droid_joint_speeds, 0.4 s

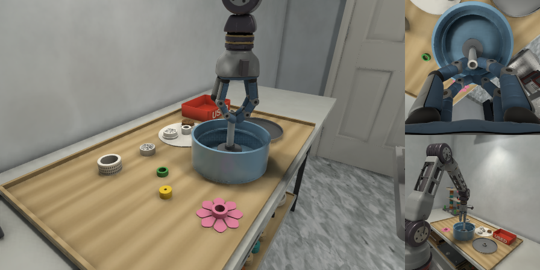R joints -19 20 116 0 44 156, 747 154 152, 0 0 -100, -73 -69 0, 11, tips 19 -13 146, 18 14 146, -18 5 143, -18 -6 143. Torso joints 361. Base. Camera 509 640 362, 50 -75 -44, -83 -56 1

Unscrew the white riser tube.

[0.06, -0.04, 0.07, 0.00, -0.03, -2.08, 1.00, 0.000, 0.000, 0.000, 0.000, 0.000, 0.000, 0.000, 0.000, 0.000, 0.000, 0.000, 0.000, 0.000, 0.000, 0.000, 0.000]
